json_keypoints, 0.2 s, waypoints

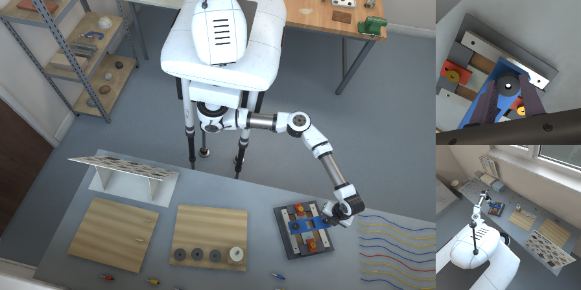R 512 580 138, 1 -1 -100, 37 93 0, 31. Base. Camera 888 140 1284, -48 -8 -87, -22 98 3
{"arm": {"points": [510.9, 580.3, 258.1, 502.1, 556.2, 138.1, 521.0, 603.1, 138.0]}, "base": [0.0, 0.0, 0.000]}

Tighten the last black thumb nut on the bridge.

{"arm": {"points": [511.0, 579.6, 258.3, 504.1, 573.7, 138.2, 520.1, 586.2, 138.4]}, "base": [0.0, -0.4, 0.000]}
